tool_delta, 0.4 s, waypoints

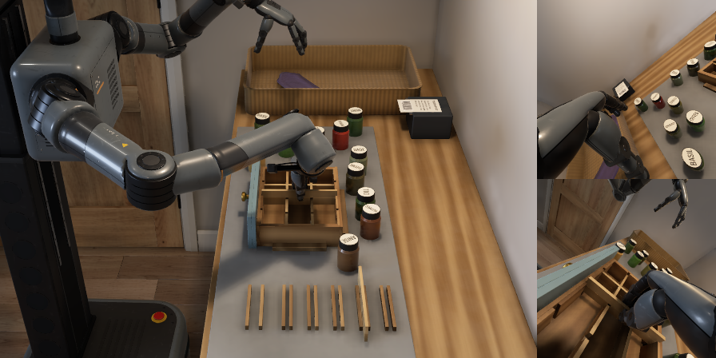R 56 960 1410, -2 100 9, -5 -10 99, 0, tips 16 40 123, 24 56 125, 6 55 124, -14 43 57. L 16 778 1832, 0 100 0, -100 0 5, 96, tips 17 13 122, 29 -106 123, 6 -107 125, -18 -107 121. Camera 1034, -1 55 84, 100 2 0

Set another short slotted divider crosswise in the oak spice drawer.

R500499510500499500500t507535481i498477489m500482489r500500500 L500500500500500500500
